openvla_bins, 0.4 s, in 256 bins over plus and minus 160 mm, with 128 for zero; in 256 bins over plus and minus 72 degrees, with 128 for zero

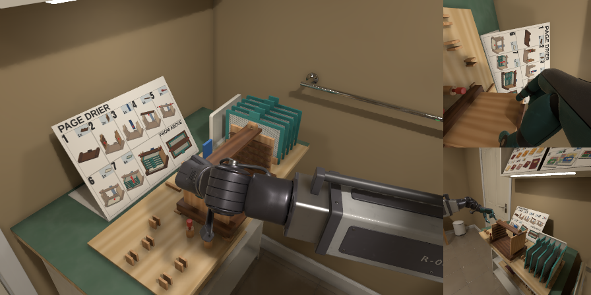R -44 92 737, 24 25 94, -87 -36 33, 33, tips 15 12 122, 15 83 123, 6 36 87, -8 31 78, -18 33 71. Base. Camera 695, 2 -82 -57

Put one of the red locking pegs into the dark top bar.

133 195 156 129 135 121 53 128 133 128 128 121 128 128 128 128 128 128 128 128 128 128 128 128 128
